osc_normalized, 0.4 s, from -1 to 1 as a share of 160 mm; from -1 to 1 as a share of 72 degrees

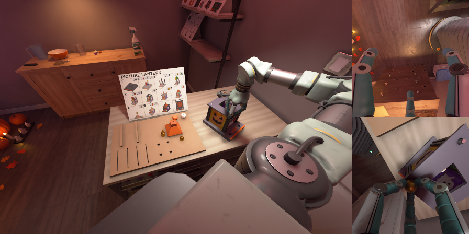R 262 -586 179, 0 0 -100, 26 -97 0, 20, tips 0 -17 147, 16 9 146, -15 9 146. L 308 502 277, 0 0 -100, 0 -100 0, 142, tips 0 82 147, 71 -41 147, -71 -41 147. Base. Head -40 46. Camera 84 -53 646, 53 -45 -72, -65 -76 0

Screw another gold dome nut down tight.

[0.002, -0.001, 0.000, -0.003, -0.004, -0.662, 0.94, 0.000, 0.021, -0.014, -0.028, -0.015, -0.018, 0.021, -0.015, -0.017, 0.000, 0.000, 0.000, 0.000, 0.000, 0.000, -1.00, 0.000, 0.000, 0.000, 0.000, 0.000, 0.000, 0.000, 0.000, 0.000, 0.000, 0.000, 0.000, 0.000, 0.000]
